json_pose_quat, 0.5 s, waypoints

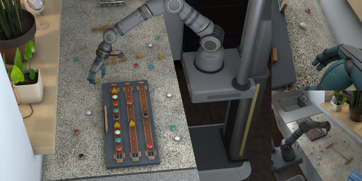R 603 84 49, 0 0 -100, 77 64 0, 43, tips 12 12 104, 20 67 105, 5 67 105. Base. Camera 526 1553 1481, -5 -69 -72, -100 9 -3
{"arm": {"position": [0.603, 0.084, 0.049], "rotation": [0.001, -0.424, -0.906, 0.001], "gripper": 0.043, "thumb": [0.012, 0.012, 0.104], "index": [0.020, 0.067, 0.105], "middle": [0.005, 0.067, 0.105]}, "base": [0.000, 0.000, 0.000]}

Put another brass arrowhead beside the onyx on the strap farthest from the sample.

{"arm": {"position": [0.621, 0.047, 0.035], "rotation": [0.000, -0.423, -0.906, 0.001], "thumb": [0.013, 0.011, 0.104], "index": [0.020, 0.068, 0.105]}, "base": [0.000, 0.000, 0.001]}
